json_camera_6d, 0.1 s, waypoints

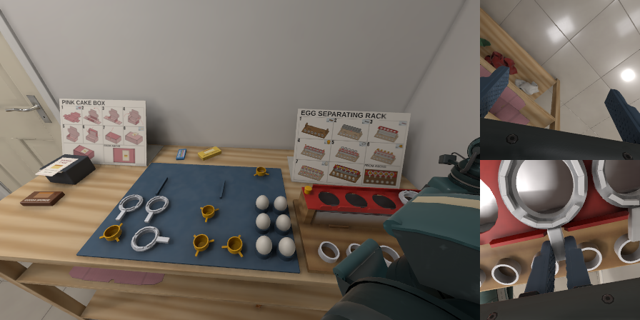R 517 152 471, 0 82 57, 100 5 -6, 13. L -553 295 107, 0 81 58, -86 29 -41, 110. Base. Head -31 35. Camera 510, 0 -81 -58
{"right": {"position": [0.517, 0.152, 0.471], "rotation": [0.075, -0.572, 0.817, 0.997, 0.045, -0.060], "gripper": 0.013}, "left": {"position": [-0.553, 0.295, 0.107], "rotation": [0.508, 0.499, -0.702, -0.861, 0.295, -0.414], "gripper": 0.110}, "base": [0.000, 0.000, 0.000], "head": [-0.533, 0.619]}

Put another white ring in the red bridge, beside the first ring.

{"right": {"position": [0.517, 0.160, 0.477], "rotation": [0.079, -0.571, 0.817, 0.997, 0.047, -0.063], "gripper": 0.000}, "left": {"position": [-0.553, 0.295, 0.107], "rotation": [0.508, 0.499, -0.702, -0.861, 0.295, -0.414], "gripper": 0.110}, "base": [0.000, 0.000, 0.000], "head": [-0.526, 0.619]}
